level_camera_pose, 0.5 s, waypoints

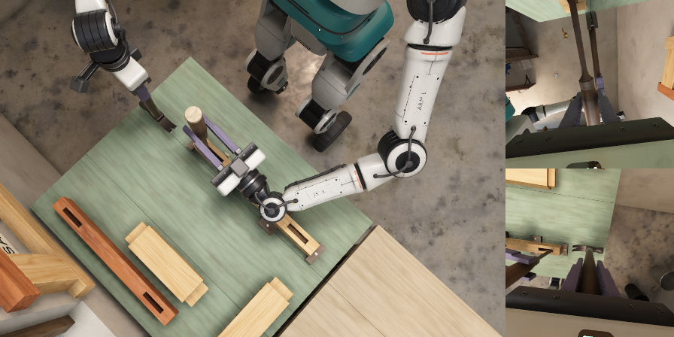R -259 910 378, 1 100 1, -72 0 70, 34. L -128 921 300, -69 -16 71, -72 -1 -70, 34. Base. Camera 1144, 0 98 21, 100 0 0
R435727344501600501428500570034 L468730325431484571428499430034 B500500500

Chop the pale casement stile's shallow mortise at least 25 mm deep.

R426692362538585464439552559000 L468732325431485571429499430024
